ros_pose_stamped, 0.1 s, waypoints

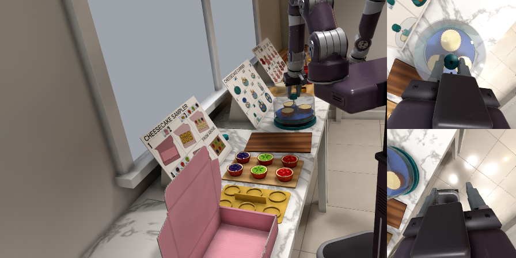R 425 -139 156, 33 5 -94, 13 -99 0, 69. L 478 118 148, 34 -5 -94, -17 -99 0, 35. Base. Camera -912 774 686, 91 -9 -39, -17 -97 -17
right_pose: {position: {x: 0.4247, y: -0.1389, z: 0.1563}, orientation: {x: -0.983, y: -0.064, z: -0.170, w: 0.012}}
right_gripper: {position: 0.0687}
left_pose: {position: {x: 0.4781, y: 0.1178, z: 0.1485}, orientation: {x: 0.981, y: -0.082, z: 0.174, w: 0.013}}
left_gripper: {position: 0.0348}
base: {forward: 0.0000, left: 0.0000, turn_left: 0.000}

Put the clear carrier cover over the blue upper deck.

right_pose: {position: {x: 0.4251, y: -0.1383, z: 0.1561}, orientation: {x: -0.983, y: -0.064, z: -0.170, w: 0.012}}
left_pose: {position: {x: 0.4770, y: 0.1183, z: 0.1363}, orientation: {x: 0.982, y: -0.075, z: 0.174, w: 0.012}}
left_gripper: {position: 0.0211}
